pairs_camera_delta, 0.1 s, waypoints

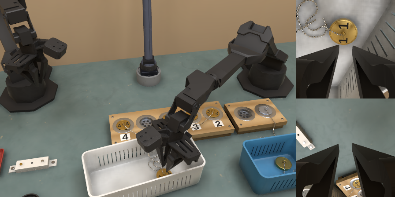R -322 -49 798, 3 78 63, 26 -61 75, 16. L 47 180 724, -21 84 49, 57 52 -64, 16. Camera 667, 0 -76 -64

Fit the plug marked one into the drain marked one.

R: position x=+0 y=+0 z=+0 rotation rx=-0.2 ry=+0.1 rz=-0.2 grip=-1 | L: position x=-1 y=+4 z=+2 grip=-1
